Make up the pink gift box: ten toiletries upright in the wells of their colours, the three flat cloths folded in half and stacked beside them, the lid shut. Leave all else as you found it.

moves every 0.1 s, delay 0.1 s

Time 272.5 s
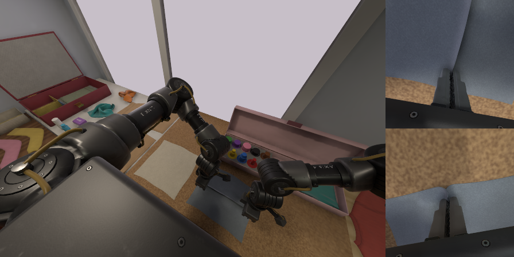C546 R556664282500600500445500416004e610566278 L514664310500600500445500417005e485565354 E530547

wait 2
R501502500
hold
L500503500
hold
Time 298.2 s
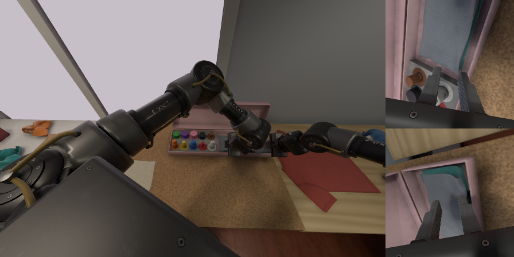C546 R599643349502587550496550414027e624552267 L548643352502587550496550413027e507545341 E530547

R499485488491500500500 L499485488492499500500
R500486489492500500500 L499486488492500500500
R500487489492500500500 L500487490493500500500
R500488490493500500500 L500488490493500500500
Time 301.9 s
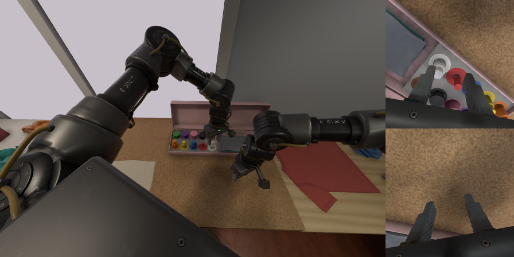C546 R549635306500600501409500458045e599539285 L527635353500600500409500459045e477530356 E530547

hold
hold
hold
hold
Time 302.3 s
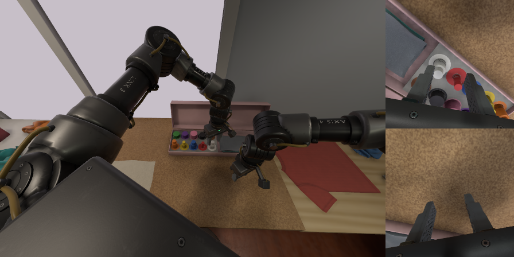C546 R549635306500600500409500458045e599539285 L527635353500600500409500459047e477530356 E530547

hold
B500500502
B500500508
B500500517
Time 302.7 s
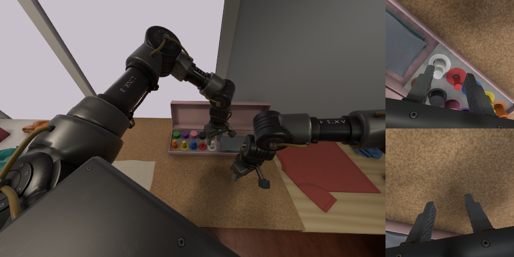C546 R548635306500600501409500458045e599539285 L527635353500600500409500459047e476530356 E530547

B500500527
L498500500 B500500536
R498500501 B500500544
B500500552
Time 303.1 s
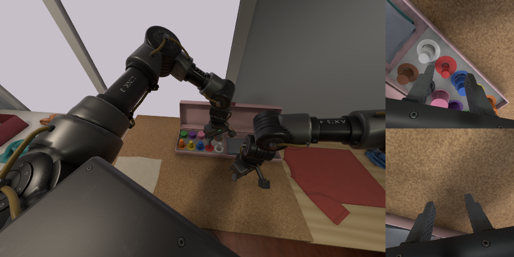C546 R548635306500600501409500458045e599539285 L527635353500600500409500459047e476530356 E530547

R499500500 L499499500 B500500559
B500500565
L499500500 B500500571
L499500500 B500500575
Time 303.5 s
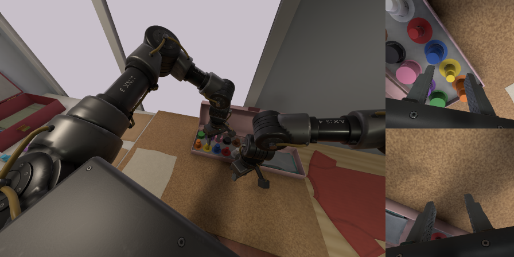C546 R548635307500600500409500458045e598539285 L527635353500600500409500459047e476530356 E530547

B500500579
B500500582
B500500583
R499500500 B500500584
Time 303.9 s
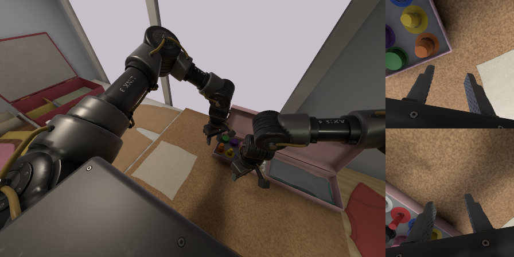C546 R548635306500600500409500458045e598539285 L527635353500600500409500459047e476530356 E530547

B500500585
L499500500 B500500583
B500500581
B500500577
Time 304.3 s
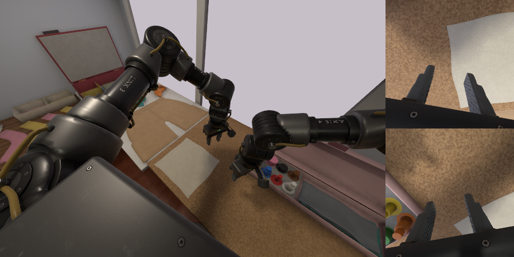C546 R548635307500600500409500458045e598539285 L527635353500600500409500458047e476530356 E530547

B500500573
B500500567
R501499499 L501499499 B500500561
B500500554
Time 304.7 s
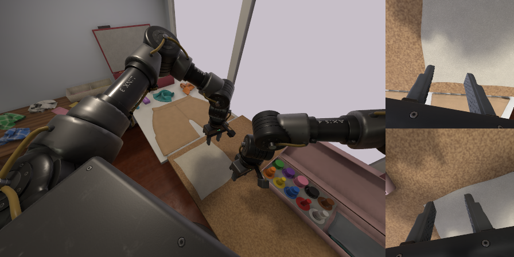C546 R548635307500600500409500458045e599539285 L527635353500600500409500459047e476530356 E530547

B500500547
L501500499 B500500538
R501500499 B500500529
L502500500 B500500521
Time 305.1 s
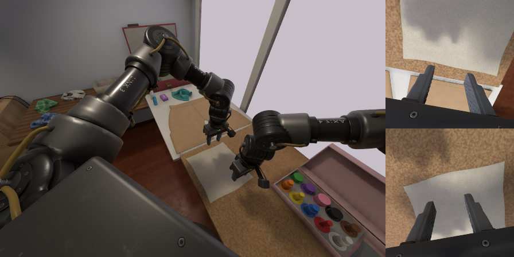C546 R548635306500600500409500458045e599539285 L527635353500600500409500459047e476530356 E530547

B500500512
R501500499 L502500499
hold
hold
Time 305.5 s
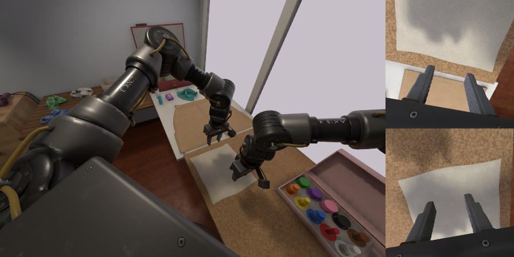C546 R549635306500600500409500458045e599539285 L527635353500600500409500459047e477531356 E530547

hold
hold
R500506500 L500506500
R500512499 L501512500
R501521499 L501521499
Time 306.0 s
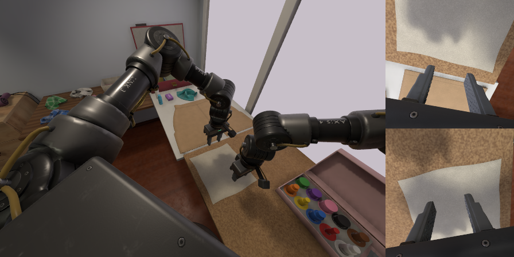C546 R549637306500600500409500458045e599541285 L528637353500600500409500458047e477532356 E530547

R501526500500501500500 L501526499
R501531500 L501531500e502529504
R501531500 L501531500e501532504
R501532499 L501532500500501500500e503530502
